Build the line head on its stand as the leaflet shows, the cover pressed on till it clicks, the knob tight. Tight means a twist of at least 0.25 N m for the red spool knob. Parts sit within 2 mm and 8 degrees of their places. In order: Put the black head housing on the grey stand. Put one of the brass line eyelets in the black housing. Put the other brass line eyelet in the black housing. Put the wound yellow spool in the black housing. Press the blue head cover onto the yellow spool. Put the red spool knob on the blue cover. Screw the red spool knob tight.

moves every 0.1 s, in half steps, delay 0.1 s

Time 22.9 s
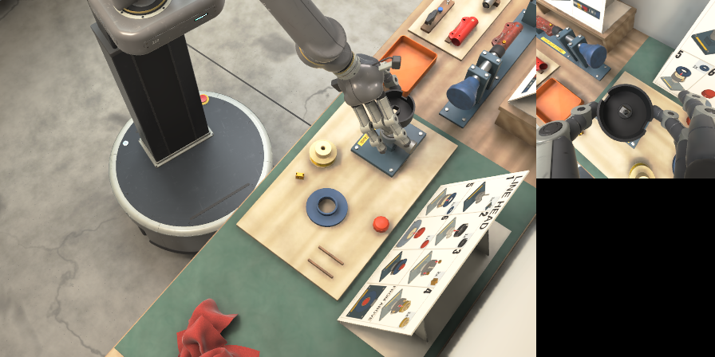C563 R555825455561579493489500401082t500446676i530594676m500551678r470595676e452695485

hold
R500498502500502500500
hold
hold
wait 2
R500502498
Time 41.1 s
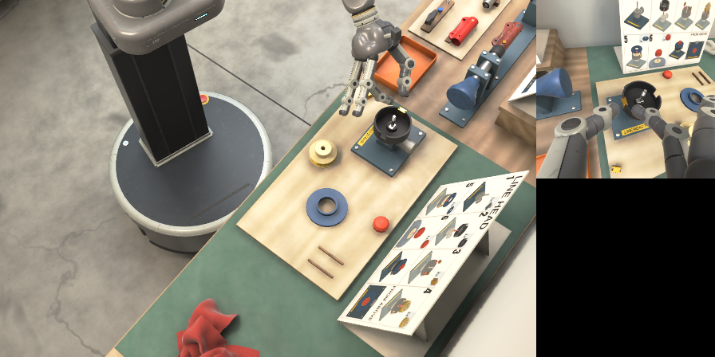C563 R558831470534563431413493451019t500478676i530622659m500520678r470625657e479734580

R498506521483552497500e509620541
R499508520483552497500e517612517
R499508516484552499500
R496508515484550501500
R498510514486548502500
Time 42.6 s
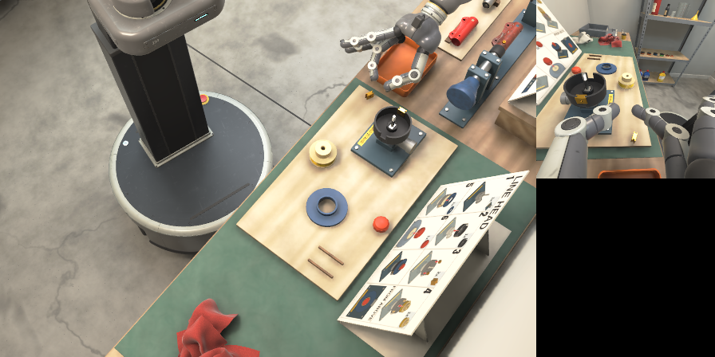C563 R553837484436546439429495570019t500478676i530622659m500520678r470625657e504782550

R483528521532522460500
R487534520528522461500e487458541
R492536514521528468500e495500519
R496532503513528480500e502520500
R500524500506522489500
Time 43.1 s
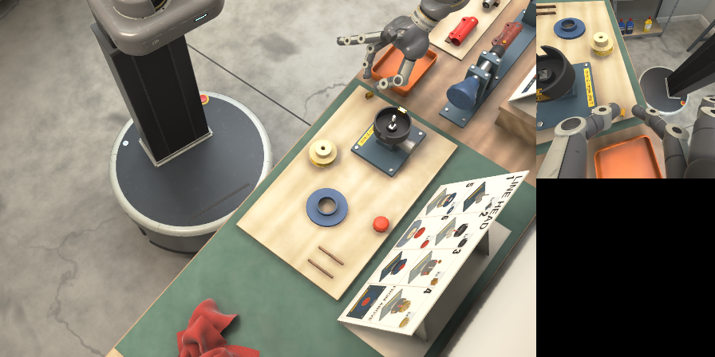C563 R549846491445578471448495585019t500478676i530622659m500520678r470625657e502773557

R498514500503514495500
Re501512496
hold
hold
hold
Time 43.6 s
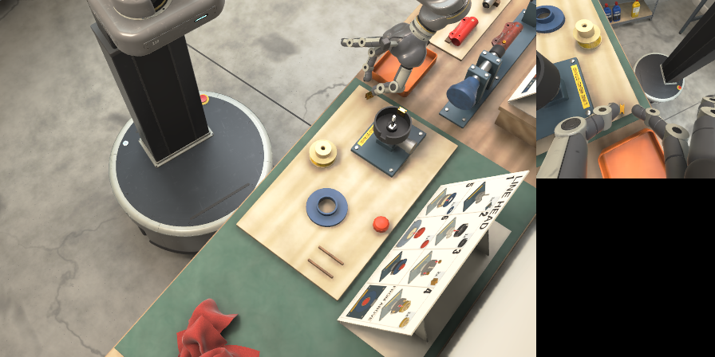C563 R549850491446582480458495591019t500478676i530622659m500520678r470625657e503776555

hold
R499522496500498500500e498524500
R501542494t500501500i500503497m500498500e497548496
R501544496500498500500t500503499i500502498m500496499e499554494
R502534498t500501500i500503497m500498500e497542496
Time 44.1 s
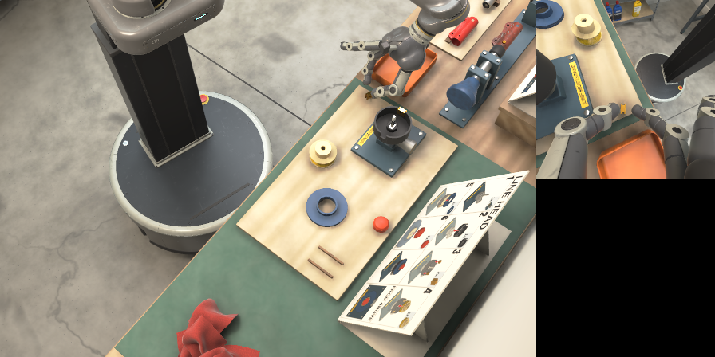C563 R549854490446582479457495590019t500478676i530622659m500520678r470625657e502781554

R498516500t500503499i500502498m500496499r500499500e498524500
R498504500t500499501i500504497m500501501r500500499
Rt500503499i500502498m500495498r500499500
Rt500499501i500504496m500502501r500502499
Rt500503501i500502498m500497501
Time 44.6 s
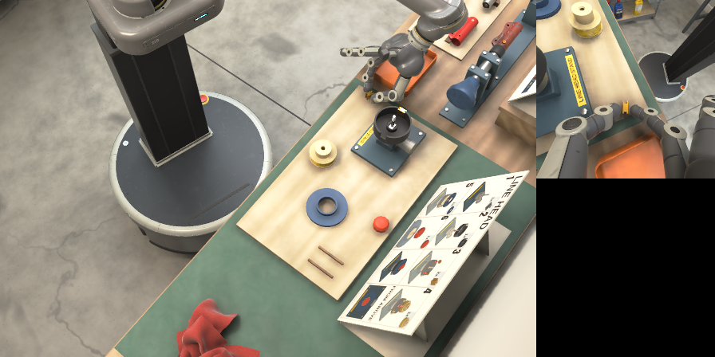C563 R549859490447582479456495590014t500480675i530623659m500517677r470623657e502787554

Rt500503501
Rt500504500m500496500
Rt500505500m500495500
Rt500506500m500495500
Rm500495500
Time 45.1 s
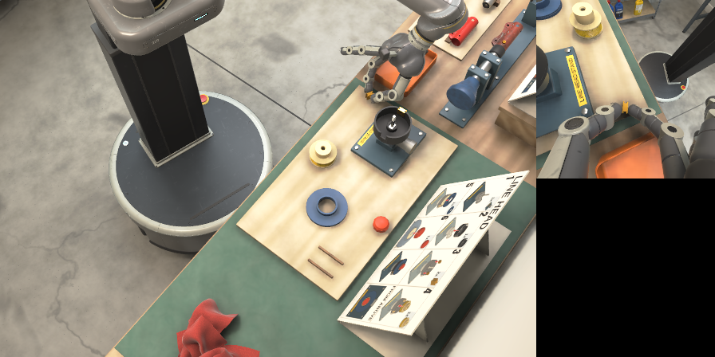C563 R550859490447582478456495590009t500482676i530625657m500514678r470625657e502787554

Rt500503498i500499501m500496498r500499501
Rt500507496i500494505m500489494r500496503
Rt500511494i500493506m500483491r500492506
Rt500512495i500493506r500493506
Rt500512495i500492506r500492506
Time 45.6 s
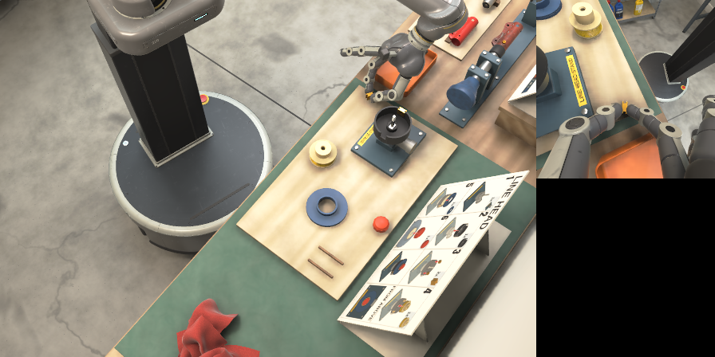C563 R550859490447582478456495590005t500483676i530621660m500511677r470621660e502788554

Ri500492506r500492506
Ri500492506r500492506
Ri500492505r500492505
R498500502i500492505r500492505
R490490504502496502500i500493504r500492505
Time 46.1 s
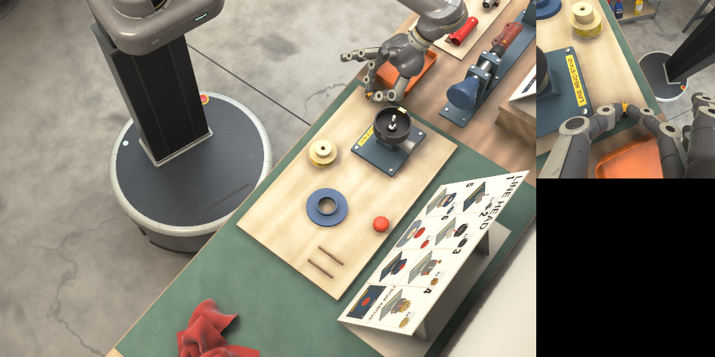C563 R550859490447582478456495590004t500483675i530610669m500511677r470610668e502788554

R483478505500488502500i500492504r500492505
R474472502500478500500t500508497m500490496r500493504
R465470498502470498500t500507498i500494503m500491497r500496502
R466470490501466496500t500508497i500494503m500490496
R471470483503464495500t500509497m500487495r500499500
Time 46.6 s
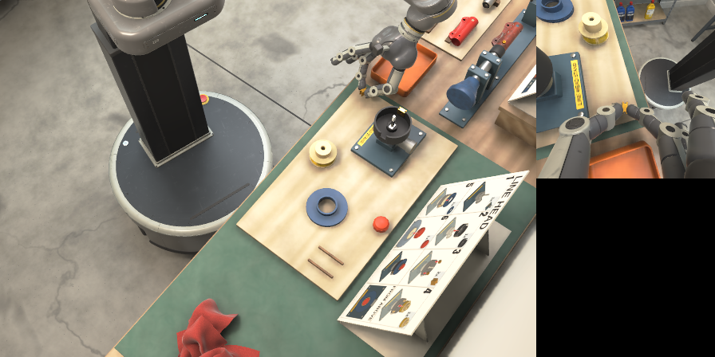C563 R544854490451583472443494582005t500484675i530599674m500511678r470599675e497785566

R478470477507464493500t500510496i500497501m500485493r500499500
R482470477509466492500t500511495m500483492r500498501
R486472476509466492500r500497501
R488474476509466492500t500511496
R490476475509468494500
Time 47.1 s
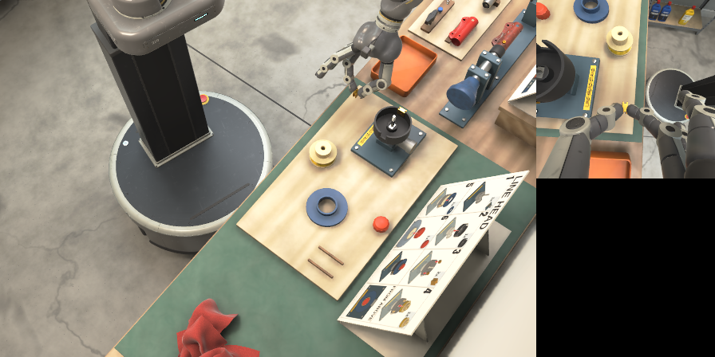C563 R538846484469588464418495557004t500484675i530594676m500511678r470597676e490777579

R491476473509466494500
R493476471507464495500e495464505
R493476473506466497500e494464503
R495476472502466500500e496466501
R497478472498464500500e494472503
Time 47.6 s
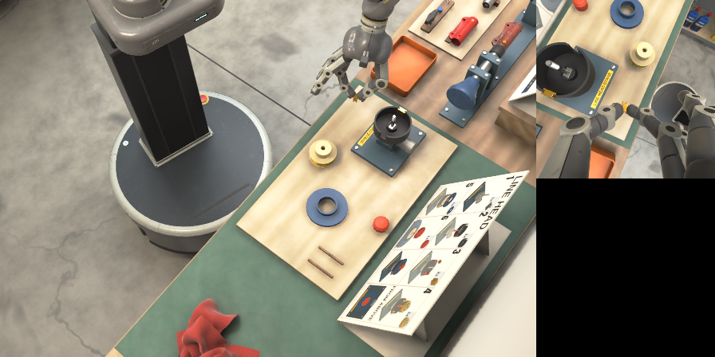C563 R537839477485592464404495527004t500484676i530595676m500511678r470595676e489766581

R499478474494464499500e491478508
R498480474492466499500e488482512
R499482474488466500500e487494517
R502484475484468499500e483500521
R502484475481470497500
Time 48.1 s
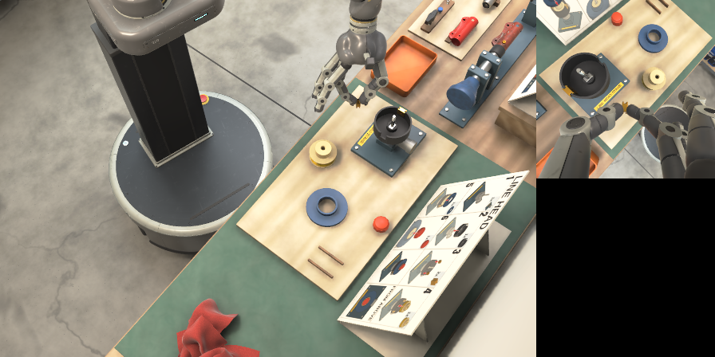C563 R537834469499590456400495493004t500484676i530595676m500511678r470595676e486760583

R500486476481470495500
R502486475481468493500
R504488475480470491500
R506490475482470491500
R508492474482470491500e494492503
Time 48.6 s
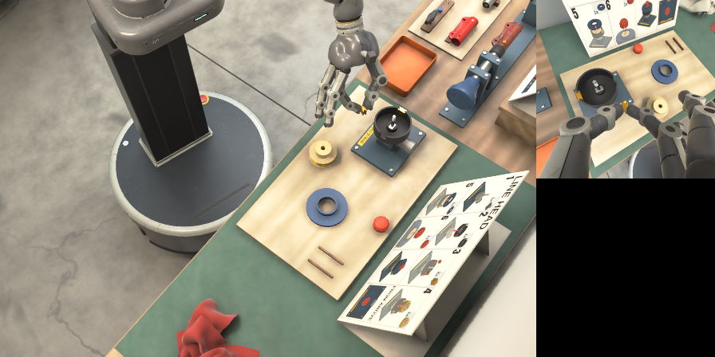C563 R538829461518580443407496464004t500484676i530595676m500511678r470595676e482758588

R509494470482470489500e502504498
R511494470484468489500e509520494
R515498469486468490500e518544489
R521504468488468490500
R527510471492468489500
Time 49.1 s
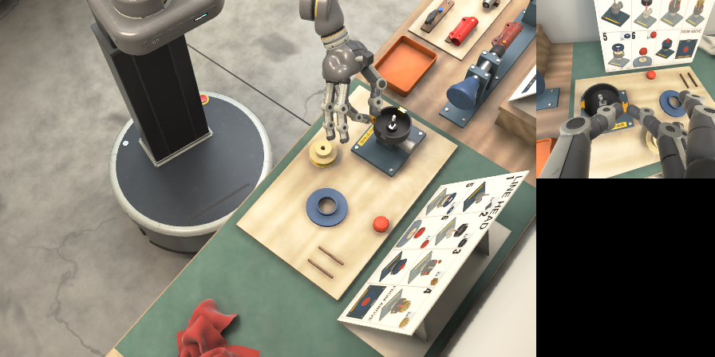C563 R542827453542569441421495439004t500484676i530595676m500511678r470595676e483761587

R526514477494472491500
R518518487497482494500
R509520494499490496500
R504514499500496498500t500509497m500486494
Rt500505498i500499500m500491496r500499500
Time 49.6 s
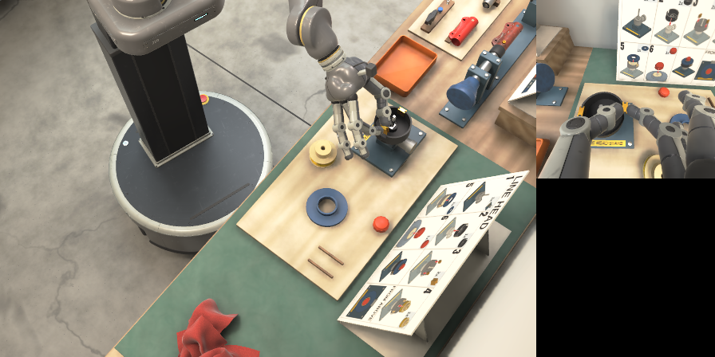C563 R547831448557563448436496424004t500484676i530595676m500511678r470595676e489774580

Rt500504498i500501500m500493497r500501500
Ri500502499r500502499
hold
Ri500502499
hold
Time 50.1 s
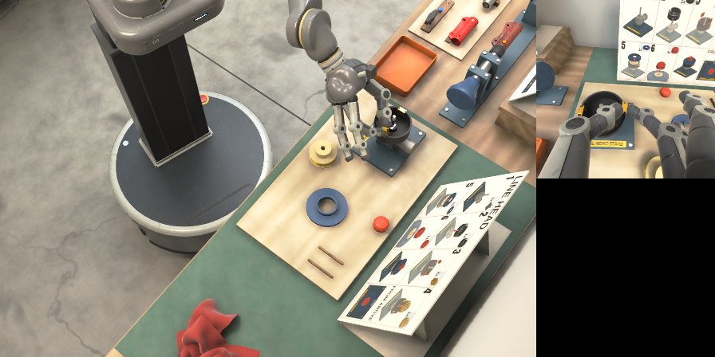C563 R548832448558563448436496424005t500483676i530596675m500512678r470596675e489775580

hold
R498502500504498497500
R496504501509494492500
R496506499509494492500
Rt500505498m500492496r500501500
R500504500502498500500m500492497
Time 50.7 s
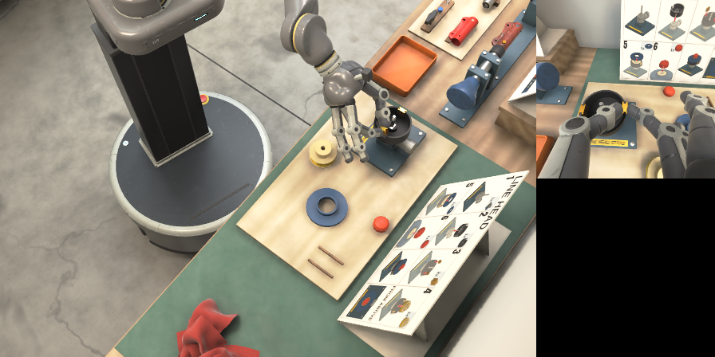C563 R547833448561563453438502422005t500483675i530597675m500512678r470596675e491775578

R500504500
R498504500
R498502502
hold
R500500500503500504500
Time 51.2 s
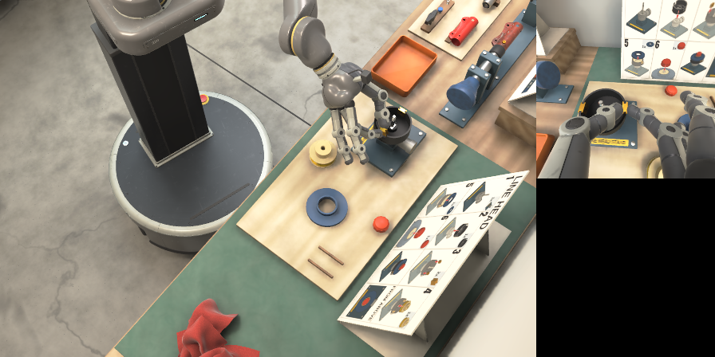C563 R547834448562563454439502421005t500484675i530597675m500512678r470598675e491776577

R502500500508500509500
R504498497513500516500
R505498495516500522500
R507500495518500523500t500506498i500499500m500489496r500499500
R505504495516502520500t500507498i500499501m500488495r500498501
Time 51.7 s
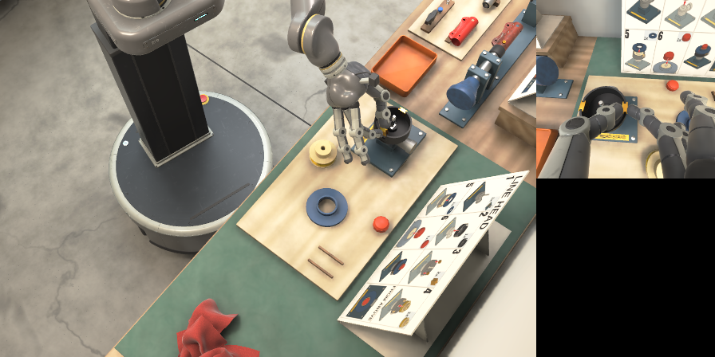C563 R547834448554573459438502421005t500484675i530597675m500512678r470598675e494765572

R504506497510502512500t500509497i500498501m500486494
R502506500505502507500t500507498m500488495r500498501
R500508500t500506498i500498501m500490496
R500510500500502502500t500504499m500492497r500499500
R500510502500504500500i500501500r500501499
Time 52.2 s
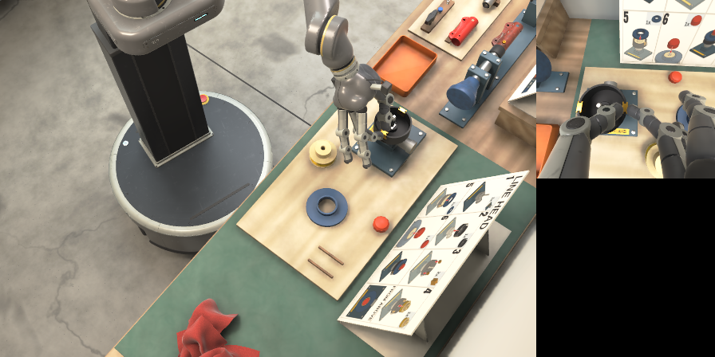C563 R548836448545582465437502422005t500484676i530595676m500512678r470595676e496758566

R498506502i500502499r500502499
Rt500505498
hold
hold
R500500498t500502499m500496498
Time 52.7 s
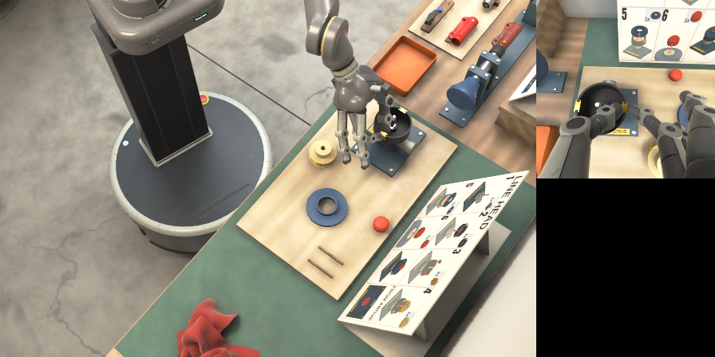C563 R548837448545582464435502424005t500484676i530596676m500512678r470597675e496760567

Rt500499500m500499500
R498500498t500498500m500502500
Rt500497500m500503500
Rt500496500m500504500
hold
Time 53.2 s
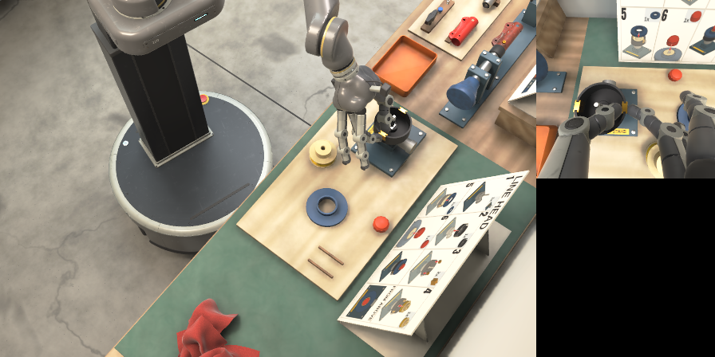C563 R548837448545582464436502424009t500481676i530597675m500513678r470597675e496759567

Rt500499500i500509495m500503500r500509495
R500496500i500518489m500502500r500517490
R500480500i500520488m500502500r500520488e497494505
R494464499i500518488r500518488
R464470500498496498500i500511492r500512491
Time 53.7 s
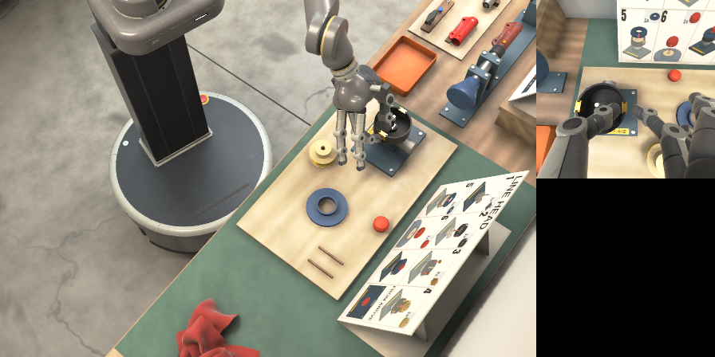C563 R548835448545582464435502424015t500479676i530611667m500517678r470611667e496759567

R433486499498492498500t500496500i500507494m500504500r500507494
R416502496498490498500t500488500i500504496m500513500r500504496
R410514495498488498500t500482500i500503497m500518500e504488487
R412528497500488500500r500502498e511500482
R418536498500490500500
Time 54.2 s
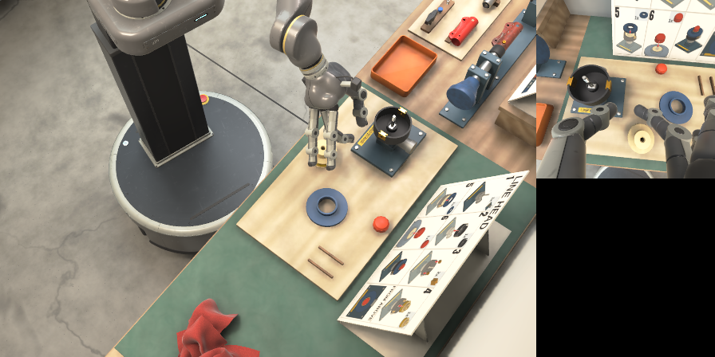C563 R530833447549580466442501419034t500471676i530623658m500528678r470623658e495753567

R435542497498490498500
R455544498498492500500
R476538500500496500500
R488528502502498500500
hold
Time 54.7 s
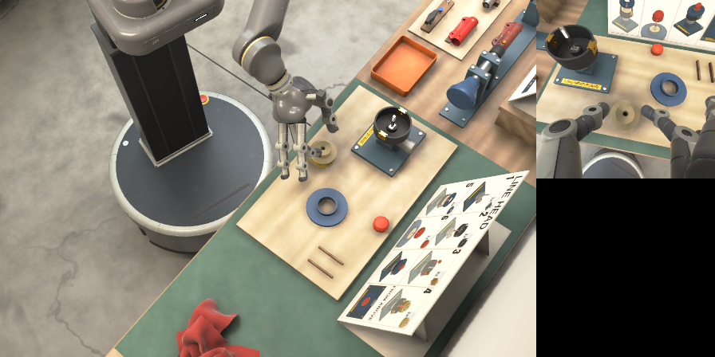C563 R515844447552580469448500414052t500461676i530624657m500536678r470624657e499757560

R500504498
hold
R500500500
hold
hold
R500518500
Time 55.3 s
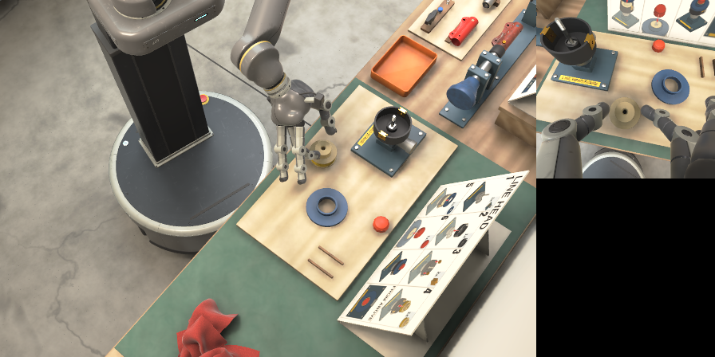C563 R514846447552580469449501414052t500461676i530624657m500536678r470624657e500758559

R500538500t500501500m500499500
R500538500t500504499i500499501m500495499r500499501
R498528500t500503500i500501500m500497500r500501500
R498516500t500504499i500499501m500495499r500499501
Rt500501500i500501500m500500501r500501500
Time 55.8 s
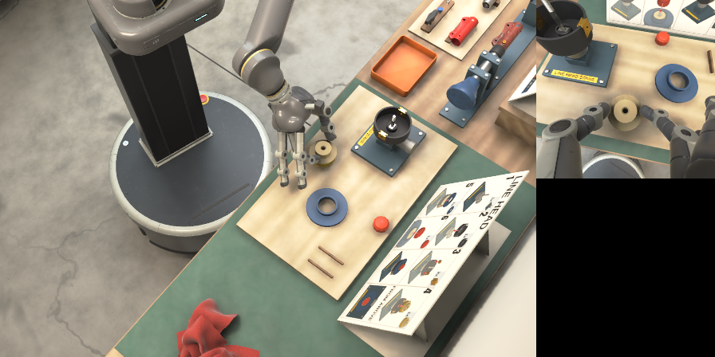C563 R514853447552580470449501414047t500463676i530624657m500534678r470624657e501764558

Rm500501501
hold
Rt500504500m500497500
Rm500495500
Rt500504500
Rt500504500
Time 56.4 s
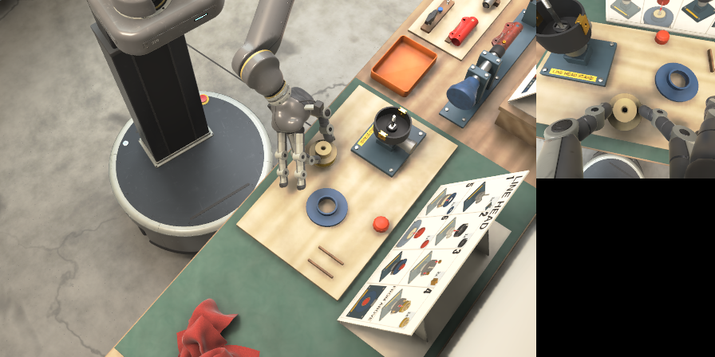C563 R514853447552580469448500414042t500466676i530625657m500532678r470625656e501764558

Rt500501500m500498500r500499501
Rt500504499i500496504m500493498r500496504
Rt500508498i500493506m500488497r500493506
Rt500509497i500493506m500487496r500493506
Rt500510498i500492506m500487497r500492506
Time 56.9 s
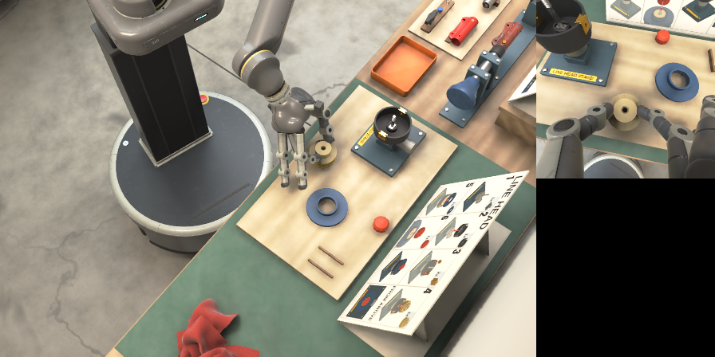C563 R514853447552580469449500414036t500469675i530621661m500527677r470621661e501764558

Ri500492506r500492506
Ri500492506r500492506
Ri500492505r500492505
R500498500i500492505r500492505
R500476500500498500500i500492505r500492505e498486498
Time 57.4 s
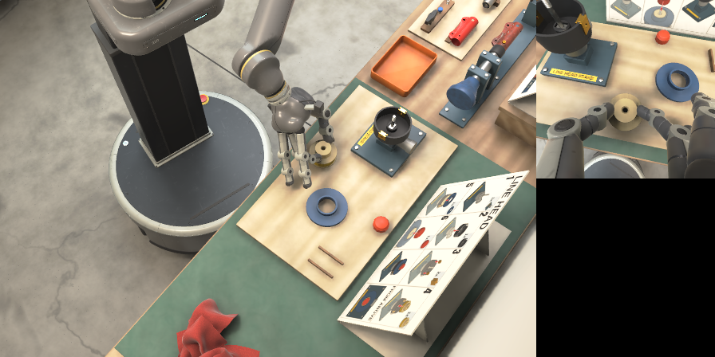C563 R514853447552580469449500414035t500469676i530609669m500527677r470609669e501764558

R502450500500494500500t500507498i500492505m500489497r500492505e496468499
R508426501500490500500t500506498i500493504m500490497r500493504
R520410501500484500500t500505499m500491498r500496502
R537406504500480500500t500506498m500490497
R552412507500478500500t500507498i500498501m500488497r500498500
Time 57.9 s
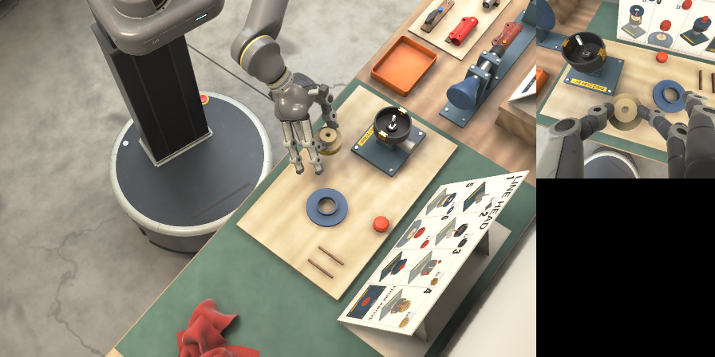C563 R518835448555580474457500410035t500469676i530599675m500528678r470599675e499752558

R569426510502478500500t500508498m500487496r500498501e485450496
R581438512502478500500t500509498m500486496r500497501e491470495
R592454514500478500500t500507498i500498500m500489497r500496501
R594470516500478498500t500504499m500493498r500497501
R590488515500480498500t500503499i500500499m500495499r500502499
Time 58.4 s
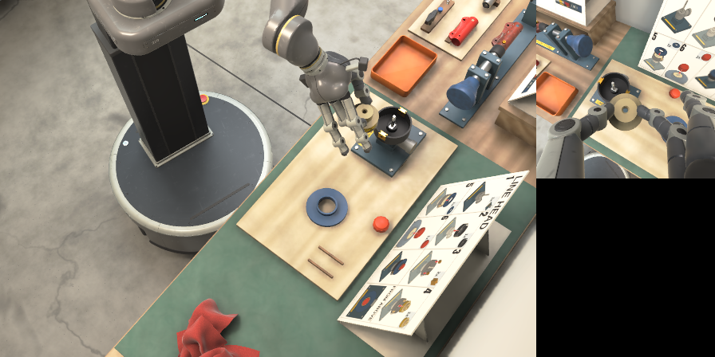C563 R539818451558580486477500403035t500470676i530597676m500528678r470595676e495740557

R579500513500484498500t500504499i500502499m500493498
R554512509500490498500t500505499i500501500m500491498r500502499
R529516505t500507498i500499501m500490497r500499500e509520494
R511510502500498500500t500508498m500488497r500498501e506516499
Rt500507498i500497501m500490497
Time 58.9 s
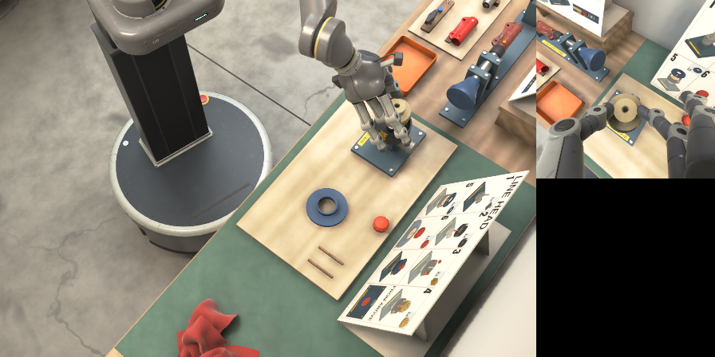C563 R555820454560580493488500401035t500469676i530597675m500528678r470596675e497742554

R498500500500500498500t500503499i500499500m500495498
Ri500502499r500503499
Ri500505498r500505498
R500500500i500505498m500494499r500505497
Ri500504498r500504498
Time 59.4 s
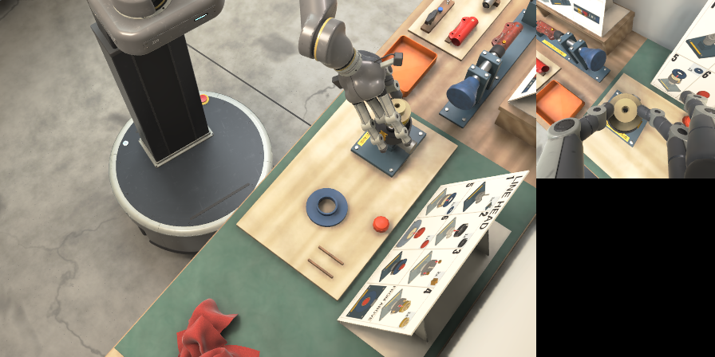C563 R555820454560580493488500401036t500469676i530598675m500528677r470599675e497743554

hold
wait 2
R498500500
R498502500498498500500
R498506500
R498510500
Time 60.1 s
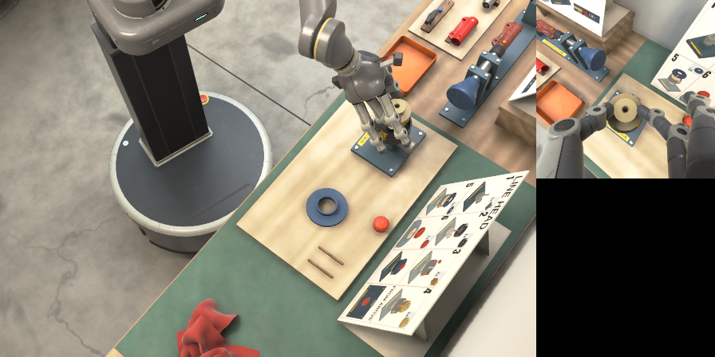C563 R555820454560580493489500401036t500469676i530601673m500528678r470602673e497743554

R500510498
R500510498i500501499r500501499
R500510500
R498510500
R498510500
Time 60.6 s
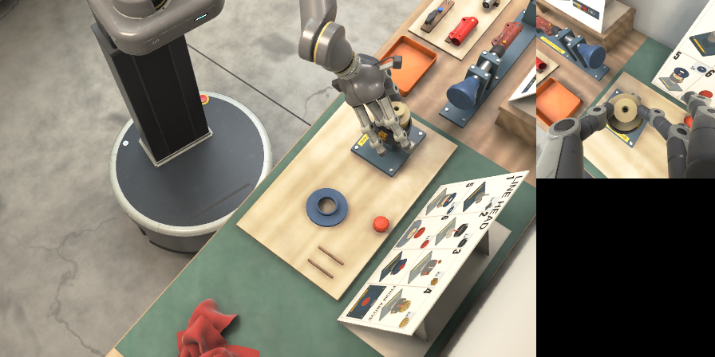C563 R555823454560580493489499401036t500469676i530602673m500528678r470602673e498744554

R500510500
R500510500
R500510500
R498510500
R498510500
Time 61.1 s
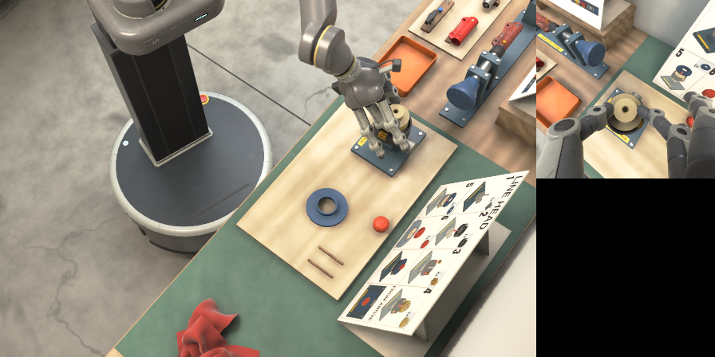C563 R555826454560580493489499401036t500469676i530602672m500528678r470603672e499746554

R500510498
R500510498
R500510500
R498508500
R498508500
